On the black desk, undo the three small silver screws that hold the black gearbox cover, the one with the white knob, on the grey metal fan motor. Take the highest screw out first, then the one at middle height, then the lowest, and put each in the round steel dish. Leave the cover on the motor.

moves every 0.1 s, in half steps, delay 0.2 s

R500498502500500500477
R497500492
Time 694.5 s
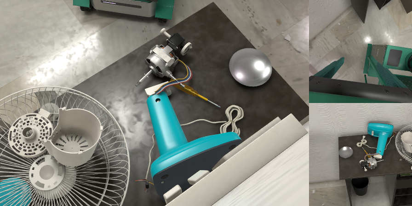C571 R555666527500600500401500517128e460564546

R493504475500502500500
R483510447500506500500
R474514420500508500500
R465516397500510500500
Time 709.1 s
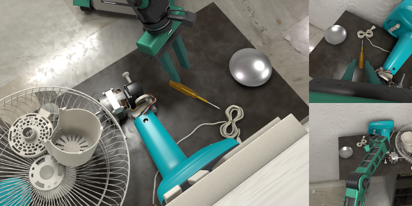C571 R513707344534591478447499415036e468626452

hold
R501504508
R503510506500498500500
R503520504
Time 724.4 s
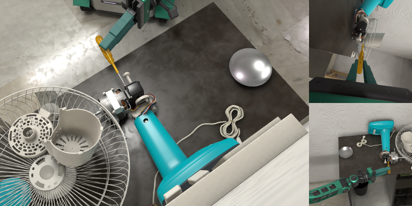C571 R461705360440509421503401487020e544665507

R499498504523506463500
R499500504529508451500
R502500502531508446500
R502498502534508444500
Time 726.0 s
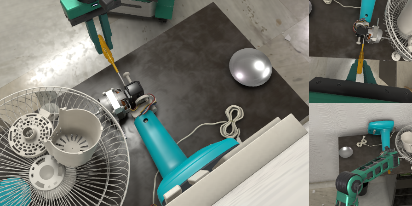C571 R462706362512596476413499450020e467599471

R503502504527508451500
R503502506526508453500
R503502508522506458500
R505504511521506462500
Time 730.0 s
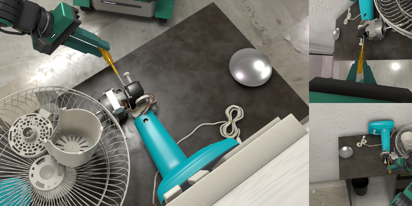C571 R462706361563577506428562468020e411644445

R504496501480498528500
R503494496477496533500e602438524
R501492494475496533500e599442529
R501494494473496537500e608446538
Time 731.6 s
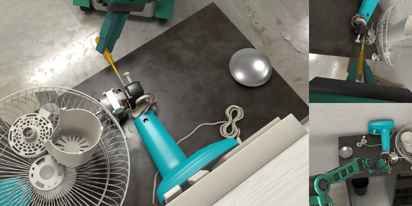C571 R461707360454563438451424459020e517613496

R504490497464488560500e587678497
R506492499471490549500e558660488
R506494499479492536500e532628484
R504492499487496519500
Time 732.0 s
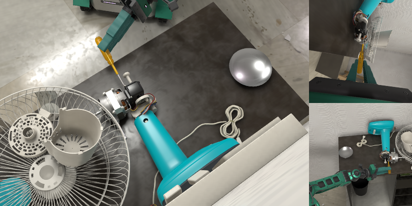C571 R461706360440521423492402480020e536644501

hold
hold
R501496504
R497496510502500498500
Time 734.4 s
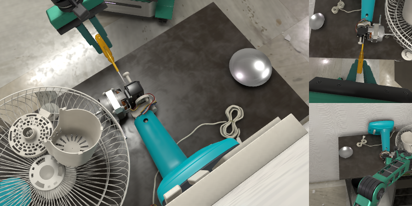C571 R462706362533594489415525454020e440603463

R503502506527508451500
R501502506527506451500
R501500506526506453500
R499500506529508451500
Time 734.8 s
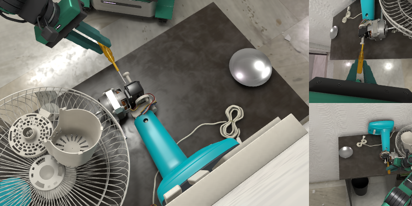C571 R463705363565576505429563469020e404631451

R501500506529510449500
R499502504531510446500
R505498507534510442500
R503500506534510442500
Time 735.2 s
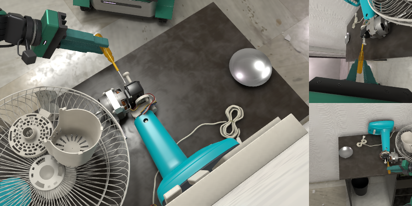C571 R462705363587548513454588487020e388663449

R501500506527508451500
R503500504519506466500
R505498505510504483500
R506496503
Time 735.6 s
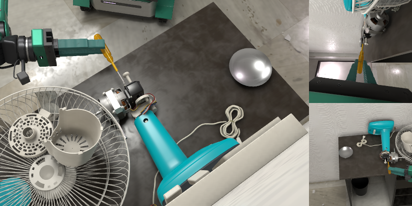C571 R462705363598513514485599507020e383685451

hold
R503498504
hold
hold
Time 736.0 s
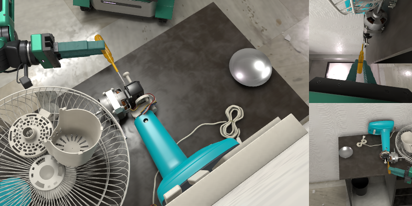C571 R462705362599505513493599512020e383690452

R506496503
R506496499
R508498499
R508498499
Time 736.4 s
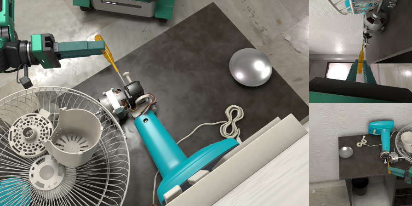C571 R462705362599505513493599512020e384690451

hold
R508496501500502500500
hold
hold
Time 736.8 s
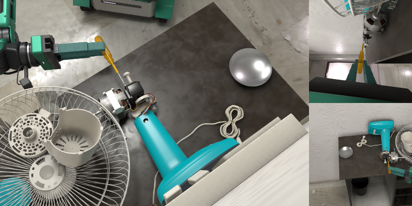C571 R462705362599505514493599512020e385691451

R508498501492500513500
R506498501482498526500
R506498501474494543500e544430472
R506500499469492554500e552404471
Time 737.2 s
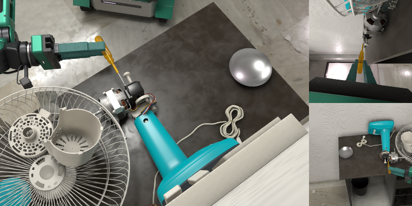C571 R462705362599508514490599510020e384689451

R508500501466492558500e558390475
R508500501467492554500e567402479
R508500501471492551500e577410482
R510500501474492547500e580404490
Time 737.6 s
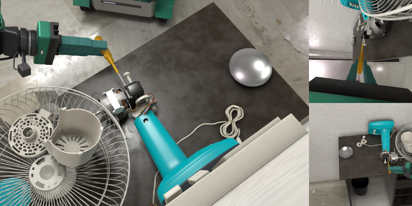C571 R462706362587548513453587486020e392658448

R510502501474494543500e587394501
R508502499474494543500e601388511
R506500497471492549500e620386522
R505498495469492552500e635392532
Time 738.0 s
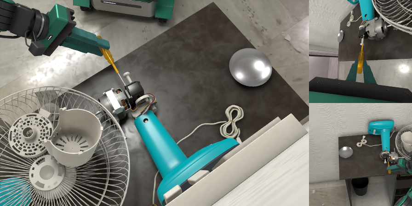C571 R462706362567574505430565469020e410628451

R505498495467492554500e646404543
R505498495462492558500e654416555
R503496492462490560500e646436558
R503494492462488562500e634458556
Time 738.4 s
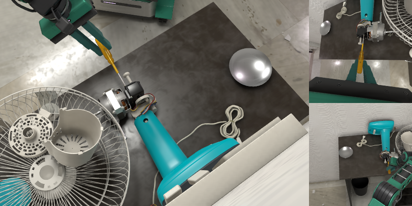C571 R462707362540591492416533457019e432606461

R503494494461488563500e618476550
R503496496461488563500e612496539
R503496496462486562500
R503494496464486562500
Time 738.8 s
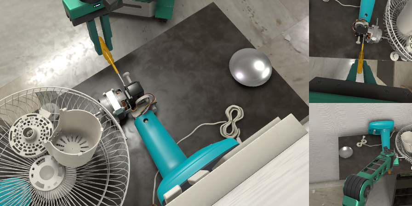C571 R461707361499595469415483449019e460591477

R503494496464486562500
R504494497464486562500
R504492497464488562500
R506492497464488562500
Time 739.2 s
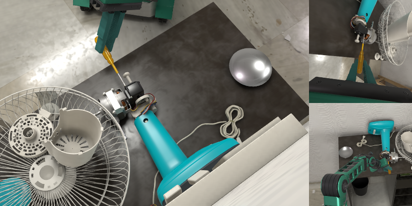C571 R461707361464575445437437455019e485594487

R504494497466488562500
R506494497466488562500
R506494497471490551500
R506496497479490538500
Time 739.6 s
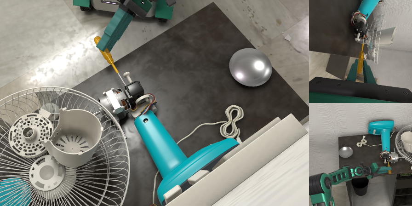C571 R460706361443538427475407472019e510612488

R506496497491494521500
R506498497497496508500
hold
hold
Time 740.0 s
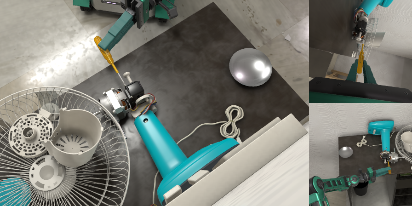C571 R460705360440509421502401487019e523633487

R504498503500500502500
R501498508502504500500
R499498510508504489500
R499498508516504474500
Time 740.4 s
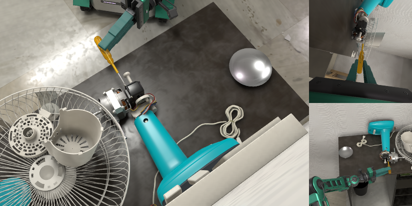C571 R460705361439509421503401487019e524633488

R497498506526508455500
R497500504536510440500
R502498502539510433500
R506498503539510431500
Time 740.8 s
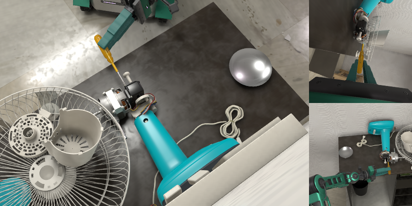C571 R460706362440533427479406474019e509611488

R506500503539508433500
R503498504539508433500
R501496504539508435500e374484445
R504496503534508438500e387506437
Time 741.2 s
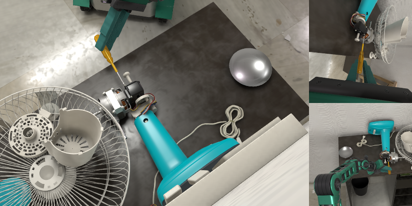C571 R461707362463576447437437454019e480592486

R502500502532508444500
R499498504531506446500
R501500504531506448500
R499500504531508448500
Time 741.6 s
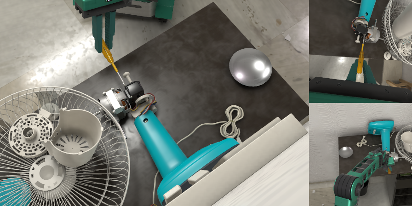C571 R461706362497595470416481449019e457591477

R499502504531508446500
R499500504530508443500
R499500504532510444500
R500500502532510442500
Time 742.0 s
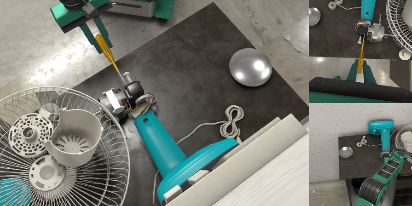C571 R462706362527596488414518453019e436598467

R500500502532508442500
R497500504532510442500
R497500504534510442500
R497500504534510440500e415714469
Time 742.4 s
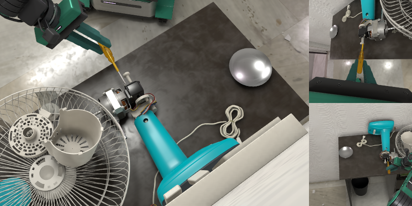C571 R462705363562579506427560467019e405622456

R499502504536510438500e438708480
R501498504537512436500
R503498504534510440500
R499500504529508451500
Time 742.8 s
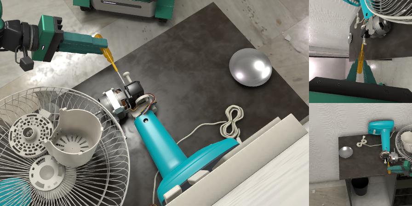C571 R462705362588544516457590489019e384657452

R501500504521506464500
hold
hold
R503496504500500500500
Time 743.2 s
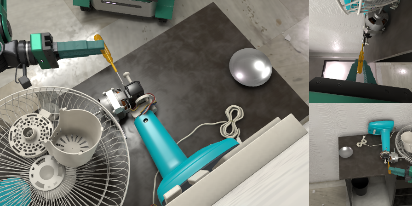C571 R462705362599506515493599512019e379686454

hold
hold
R504498503
R504498501
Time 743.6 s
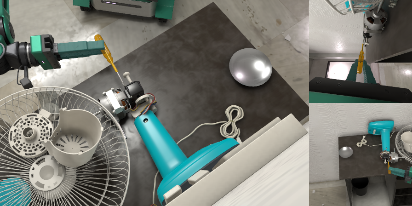C571 R462705362599505515493599512019e379686454

R506498499
R506498497
hold
R504498499
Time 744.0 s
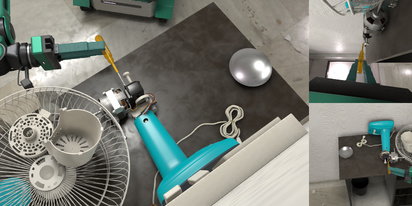C571 R462705362599505516493599512019e380687453

hold
hold
R504498499492500513500
R504498499484498526500
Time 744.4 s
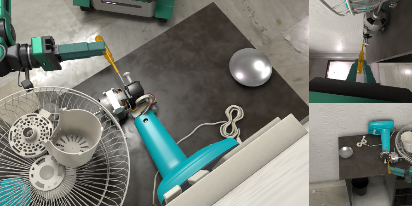C571 R462705362599505516493599512019e381687452

R506498499476496543500
R504500499469494554500
R504500497464494562500
R504500497461492563500
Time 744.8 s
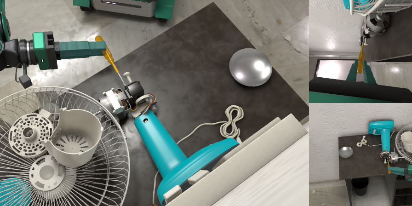C571 R462706362594528518472596499019e383666451

R504498497464492562500
R503498496464492560500
R503498494464492560500
R503498494462492562500
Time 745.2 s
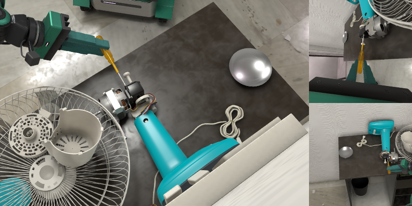C571 R462706362572569511435572474019e398629455

R503498494461490563500
R501494492461490563500e666410538
R501494492462490562500e646436539
R501494492462490562500e628458537
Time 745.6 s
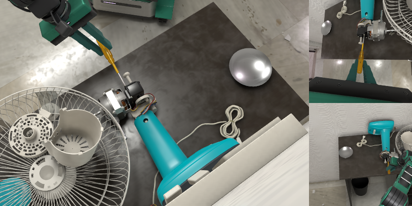C571 R462707362541591496417535458019e421606462

R501494494461488563500e625478531
R501496496461486563500
R501494496462488562500
R503494496462488562500
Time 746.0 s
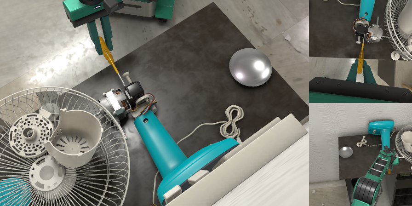C571 R462707361499596472415485450019e449591475

R503492494464488562500
R503492496463486564500
R503494496463486564500
R504494497463488564500
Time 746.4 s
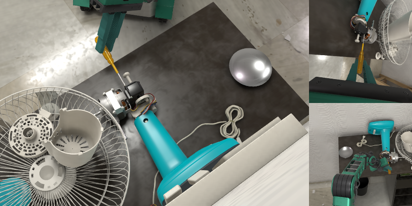C571 R461707361459573446440433456019e480595482

R504494497464488562500
R504494497466488562500
R504494497471490553500
R506496497479492540500
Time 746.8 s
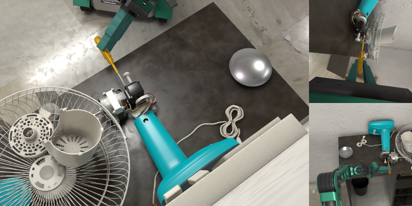C571 R460706361440533428479406474019e504615480

R506496497489494523500
hold
hold
hold
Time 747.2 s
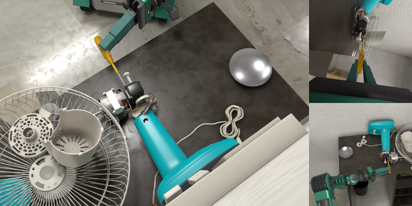C571 R460705361437508423503401487019e513628479

R502498502500498500500
R499498506500500498500
R499496508506502489500
R499498508516504474500
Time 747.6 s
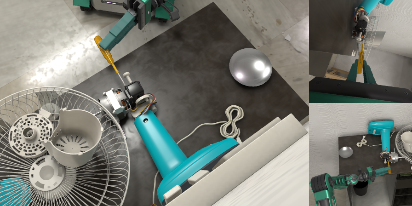C571 R460705361437509423503401486019e513628479

R497498506528508455500
R497500504536510440500
R502500502539510435500
R504498503539510431500
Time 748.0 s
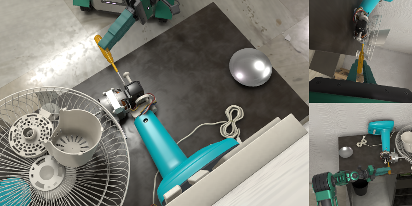C571 R460706362438533429480406473019e498608481

R504500503539510431500
R501498504539510431500
R503498504537508432500
R503496504537508434500
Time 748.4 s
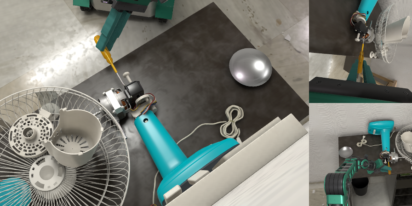C571 R461706362461576449437437454017e471592481

R501498504536508438500
R500500502534508440500
R499500504534508440500
R501500504534508440500
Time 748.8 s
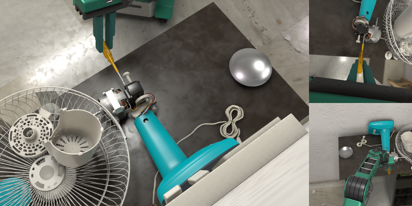C571 R462706362494595471417479449017e453590477

R500500502534510438500
R502502502537510436500
R499500504537510434500
R497500504537512434500
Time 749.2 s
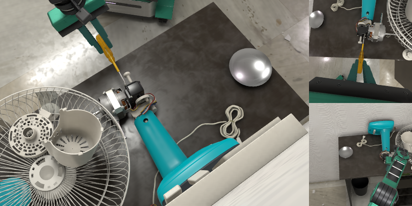C571 R462706362533594494415527455017e424602465

R497498504535512436500
R499500504535510436500
R497500504537510436500
R499500504539512435500e464716469
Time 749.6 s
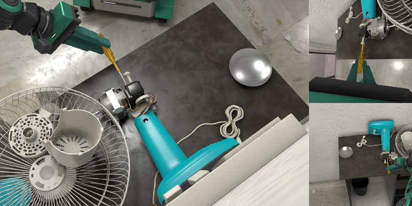C571 R463705363570570512434570473017e395632455

R501500504539512435500e486706480
R501500504534510442500e506680487
R501502506526506455500e520640488
R501502504516504474500e528592490
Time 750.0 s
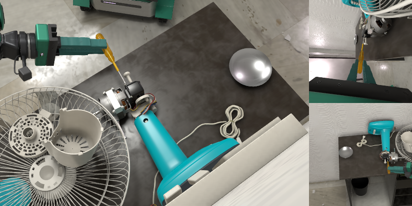C571 R462704362594528519472596499017e381669452

Re532548486
R503498504502500498500
hold
hold
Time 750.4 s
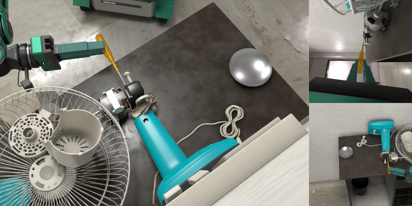C571 R462705362598505518493599511017e380685453

hold
R502498502500502500500
R500498502
R500498502498502500500
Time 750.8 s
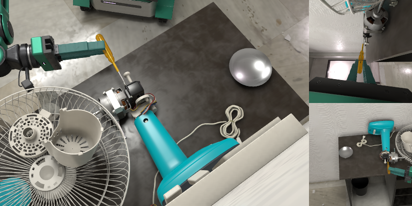C571 R462705362598505518493599512017e380685453

R502496500
R504496497
R505498495
hold
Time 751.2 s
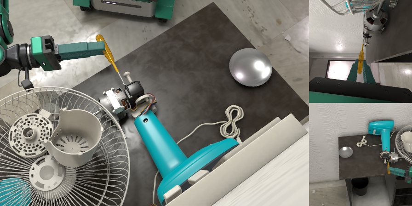C571 R462705362598505517493599512017e380685453

R504498497
hold
hold
R506500499494502513500
